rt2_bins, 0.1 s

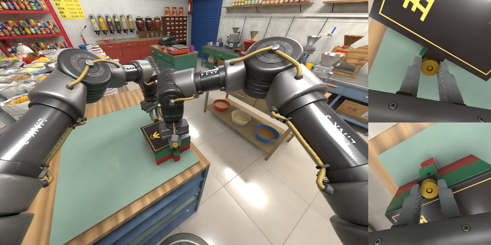R 484 41 134, 0 0 -100, -34 94 0, 25. L 676 165 133, 1 0 -100, -77 64 0, 25. Base. Camera 136 1 572, 75 0 -66, 0 -100 0

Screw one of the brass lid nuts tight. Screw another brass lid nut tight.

0 128 128 128 128 128 94 255 128 128 128 128 127 94 255 128 128 128
